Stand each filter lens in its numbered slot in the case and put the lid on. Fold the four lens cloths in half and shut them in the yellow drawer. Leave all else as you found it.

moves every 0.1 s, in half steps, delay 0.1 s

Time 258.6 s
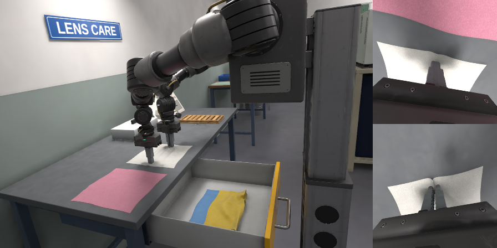C516 R471610542500600500592501460006e516510570 L452610499500600500409500541000e466513447

hold
L500508500
hold
L500506500
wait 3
L500508500
hold
L500506500
hold
hold
L500508500
hold
L500506500
hold
hold
L500498500
L500490500
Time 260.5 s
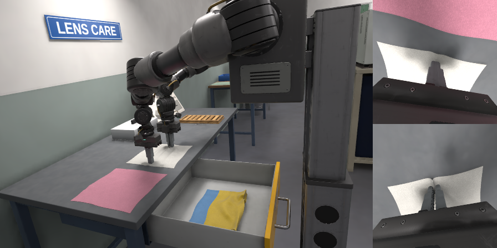C516 R471610542500600500592501460006e516510570 L452610499500600500409500541000e466513447

L500478500
L498470499
L497472501
L500482500
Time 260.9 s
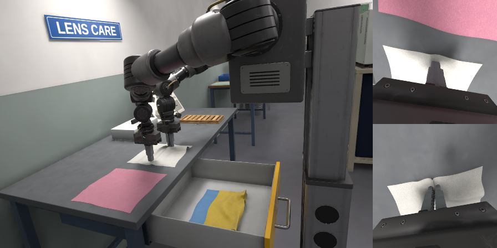C516 R471610542500600500591500460006e516510570 L452606499500600500409500541000e464510446

L500492500
hold
L499500502
hold
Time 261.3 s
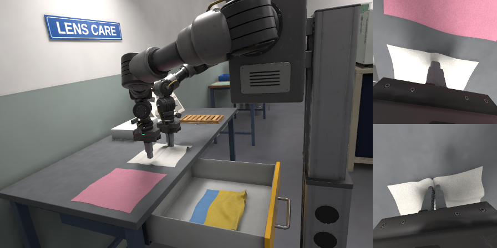C516 R471610542500600500591500460006e516510570 L452604499500600500409500541000e463508445

hold
hold
hold
L497502501
hold
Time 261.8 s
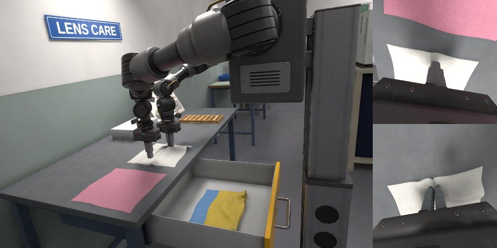C516 R471610542500600500591500460006e516510570 L452604499500600500409500541000e463508445

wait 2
L500502500500500500538
hold
L499504502
L501506503500498500500
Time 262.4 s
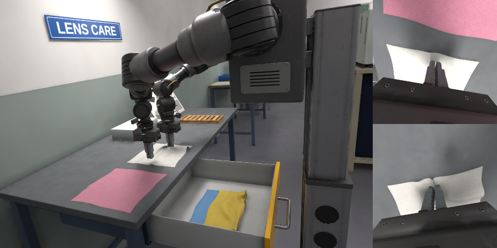C516 R471610542500600500591500460006e516510570 L452604499500600500409500541011e463509446

L502510505
L502514505
L503516508
L503516508
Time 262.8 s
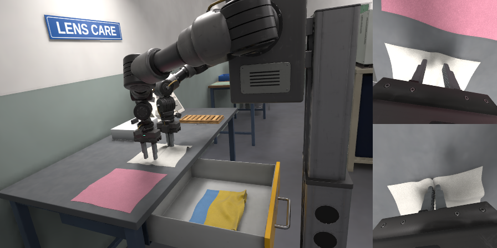C516 R471610542500600500591500460006e516510570 L452605500500600500409500540038e464510447

L503514508
L502512505
hold
hold
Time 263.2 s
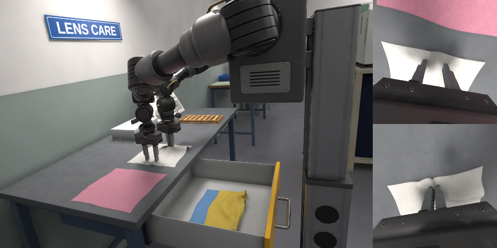C516 R471610542500600500591500460006e516510570 L453608501500600500409500541038e467512448

hold
hold
L499504502
L500508500
L500510500
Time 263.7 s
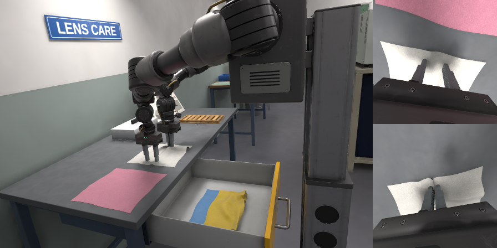C516 R471610542500600500591500460006e516510570 L453609501500600500409500541038e467512449

L500508500
L499508502
L499508502
L499510502
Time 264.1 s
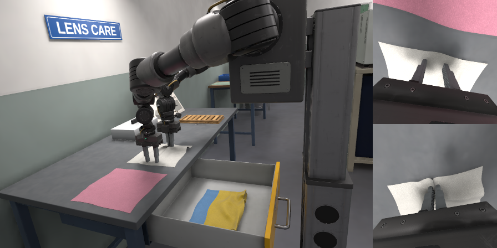C516 R471610542500600500591500460006e516510570 L453610501500600500409500540038e467513449

hold
hold
L499508502501500498490
L499508502501500498490
L499508502500500500490
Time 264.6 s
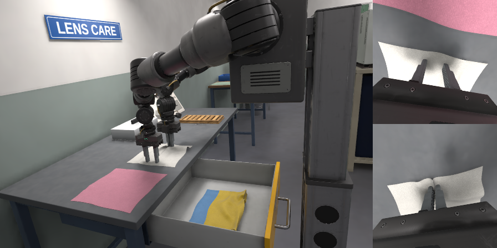C516 R471610542499600500591501460006e516510570 L453610501500600500408500540038e468513449

L502508501500500500490
L502508501501500498490
L500508500501500498490
L500506500500500500490
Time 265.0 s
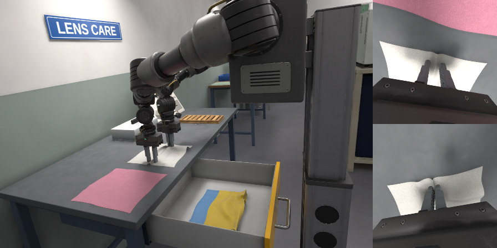C516 R471610542499600500591501460006e516510570 L453610501500600500408500540021e468513449

L500508500500500500490
L500508500501500498494
L500508500501500498494
hold
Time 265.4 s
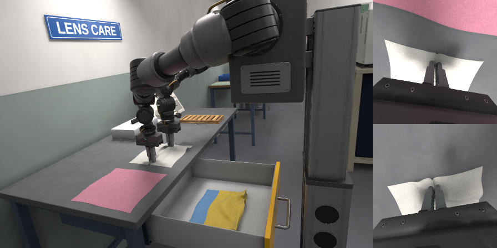C516 R471610542499600500591501460006e516510570 L453610501500600500408500540004e468513449

hold
hold
L500506500
hold
L500508500
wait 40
R499502502 L500502500
R499496502 L500496500
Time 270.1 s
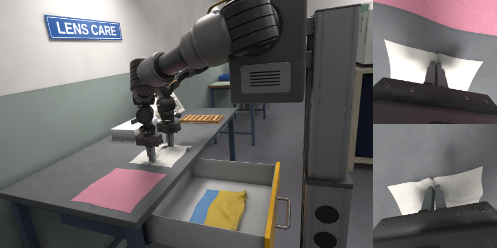C516 R471610542499600500591501460006e516510570 L453610501500600500408500540003e468513449

R499488504 L500488500
R499480502 L501480498
R501472498 L501472498
R503466497 L501466496
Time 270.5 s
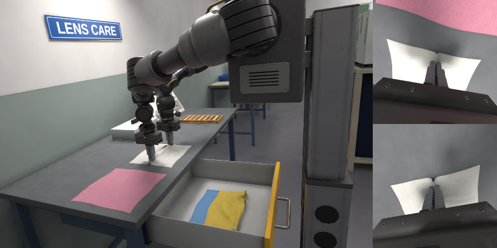C516 R471608543499600500591501460003e516509571 L453607501500600500408500540003e466512448

R502456494 L501456492
R504450489 L506450485
R509448482 L508446480
R512448477 L512448475e467458469
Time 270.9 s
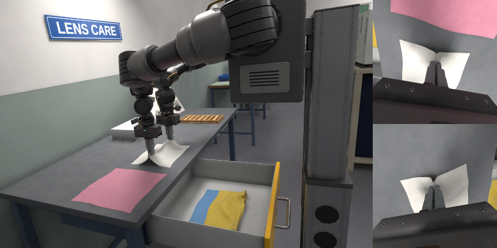C516 R472599541499600500591501459003e517504572 L454599499500600500408500540003e462506445

R513448473e493458501 L512450470e469450470
R515448474e490448498 L512450470e473444472
R512450475e491450496 L512450470e476444473
R512452475e490450494 L512452470498500499500e482440480
